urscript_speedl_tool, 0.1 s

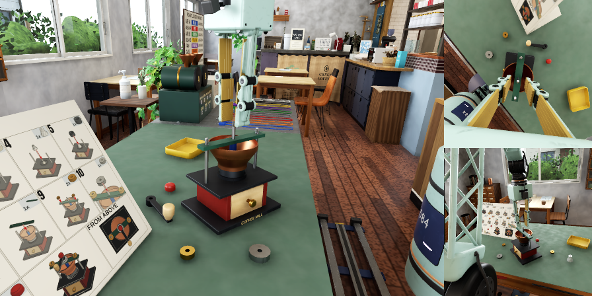R 29 146 638, 0 100 0, -61 0 79, 42. Camera 380, 1 34 94, 100 -2 0

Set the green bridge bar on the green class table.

speedl(in_tool([-0.002, -0.002, 0.113, 0.00, 0.00, 0.00]), a=5)
rq_move(194)
